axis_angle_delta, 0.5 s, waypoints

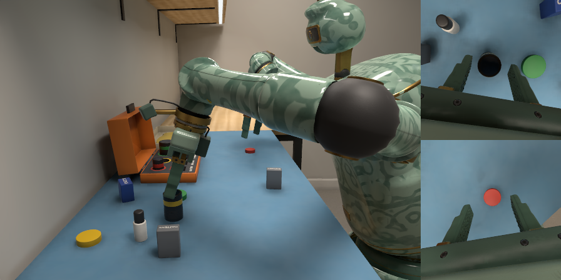R 438 -180 850, 17 -12 -98, -59 -81 -1, 60. L 604 292 851, 32 3 -95, 7 -100 -1, 57. Base. Camera 467 864 1087, 10 -96 -24, -99 -10 -3

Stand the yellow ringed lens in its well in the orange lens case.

right position: 0.0 0.0 0.0
left position: -0.1 0.0 -2.5; rotation: -0.21 -0.97 -0.13 0.1
base: 0.0 0.0 0.0
